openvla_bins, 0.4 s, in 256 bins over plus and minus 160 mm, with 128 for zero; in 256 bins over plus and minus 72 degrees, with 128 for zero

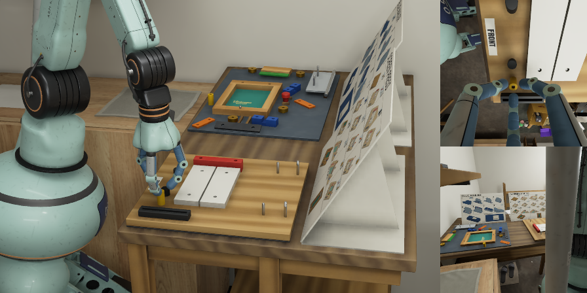R -122 78 1497, 4 90 43, 73 26 -63, 23, tips 0 -19 146, 17 10 146, -17 10 146. Base. Camera 766, -3 -91 -42

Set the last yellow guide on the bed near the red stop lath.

136 92 172 127 100 115 42 128 128 128 128 128 128 128 128 128 128 128 128
